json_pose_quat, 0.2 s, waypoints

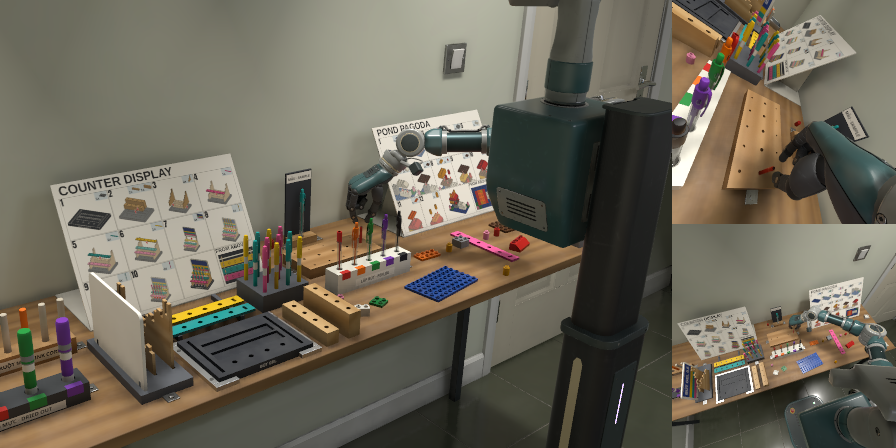R 618 -59 92, 11 1 -99, 41 91 5, 7, tips 15 31 124, 15 62 125, 7 44 74, -10 41 65, -21 39 59. Base. Camera -709 1152 785, 71 -60 -37, -64 -77 4
{"arm": {"position": [0.618, -0.059, 0.092], "rotation": [0.051, 0.210, 0.976, 0.015], "gripper": 0.007, "thumb": [0.015, 0.031, 0.124], "index": [0.015, 0.062, 0.125], "middle": [0.007, 0.044, 0.074], "ring": [-0.010, 0.041, 0.065], "little": [-0.021, 0.039, 0.059]}, "base": [0.000, 0.000, 0.000]}

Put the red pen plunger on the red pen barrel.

{"arm": {"position": [0.618, -0.059, 0.086], "rotation": [0.056, 0.210, 0.976, 0.014], "thumb": [0.015, 0.032, 0.124], "middle": [0.006, 0.044, 0.073], "little": [-0.021, 0.039, 0.058]}}
